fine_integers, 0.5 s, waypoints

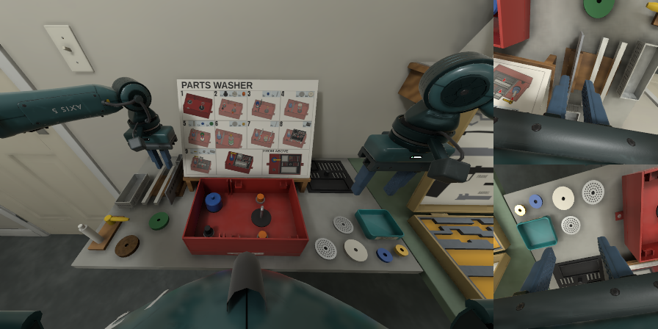R 339 -269 205, 1 -1 -100, 2 100 -1, 59. L 489 252 139, 0 0 -100, 2 100 0, 20. Base. Head 0 42. Camera 113 0 478, 74 0 -67, 0 -100 0
33949,-26921,20486,367,31355,-231,5886,48925,25201,13894,301,31365,-68,1953,0,0,0,0,7343

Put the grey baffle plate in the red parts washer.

33966,-26906,20495,359,31359,-241,5886,49028,25180,8494,208,29634,-87,1953,-17,7,0,-2,7341
